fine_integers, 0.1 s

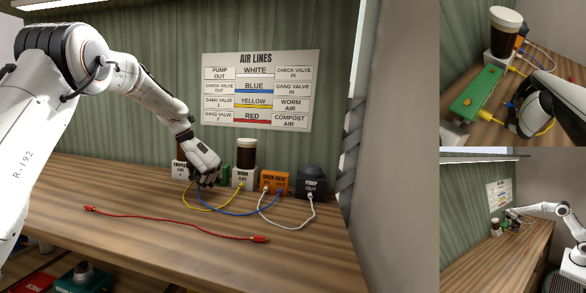R 761 12 21, 24 21 -95, 1 -98 -22, 0, tips 25 51 154, 27 78 157, 9 64 88, -14 62 79, -32 59 72. Base. Camera 6 -312 329, 93 32 -19, 34 -94 4
76102,1203,2144,-28999,260,-3563,0,2536,5055,15433,2659,7825,15654,928,6425,8848,-1435,6178,7877,-3163,5943,7168,0,0,0

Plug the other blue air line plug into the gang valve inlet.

78063,1157,1864,-28974,268,-3597,0,2770,6952,14384,2966,6125,14651,928,6437,8771,-1464,6195,7871,-3098,5928,7181,-8,-3,-2
